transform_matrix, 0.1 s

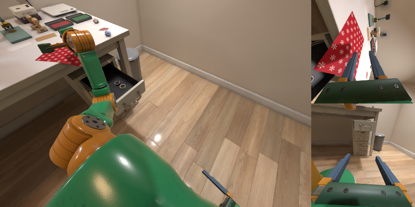R 206 -101 482, 17 97 -14, 98 -18 -4, 80. L 243 620 799, 7 94 -33, 7 33 94, 36. Camera 107 45 1028, 44 35 -82, 62 -78 0
right matrix: 0.067 0.982 0.175 0.206 0.132 -0.182 0.974 -0.101 0.989 -0.042 -0.142 0.482; gripper: 0.080
left matrix: -0.995 0.066 0.070 0.243 0.088 0.327 0.941 0.620 0.040 0.943 -0.331 0.799; gripper: 0.036

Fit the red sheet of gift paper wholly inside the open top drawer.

right matrix: 0.066 0.982 0.174 0.206 0.130 -0.182 0.975 -0.101 0.989 -0.042 -0.140 0.482
left matrix: -0.998 -0.001 -0.064 0.270 -0.062 0.294 0.954 0.598 0.018 0.956 -0.293 0.800
